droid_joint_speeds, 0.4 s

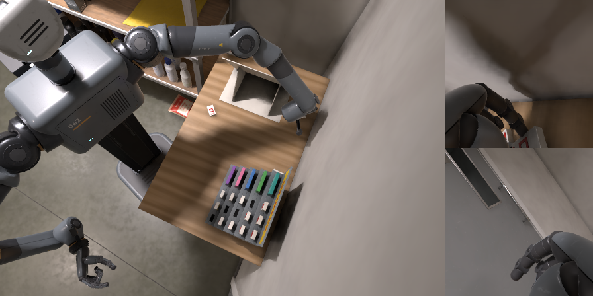R joints 41 83 -122 105 -62 -86 -122, 421 -368 116, 87 44 -21, 47 -87 14, 23, tips 16 19 123, 26 74 125, 6 44 75, -13 40 67. L joints 71 70 -120 56 -109 50 -93, 502 633 41, -25 19 -95, -38 -92 -8, 13, tips 17 -26 123, 25 -67 124, 6 -44 66, -13 -41 58. Torso joints 780. Base. Camera 614 0 1145, -21 22 -95, 72 69 0

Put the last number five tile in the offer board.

[0.00, 0.00, 0.00, 0.00, 0.00, 0.00, 0.00, 0.75, 0.000, 0.000, 0.000, 0.000, 0.000, 0.000, 0.000, 0.000, 0.000, 0.000, 0.000, 0.000, 0.29, 0.17, -0.07, 0.62, -0.29, 0.24, 0.40, 1.00, -0.002, -0.004, -0.001, 0.000, 0.000, 0.000, 0.000, -0.001, -0.002, 0.000, -0.002, -0.003, 0.000, 0.000, 0.000, 0.000]
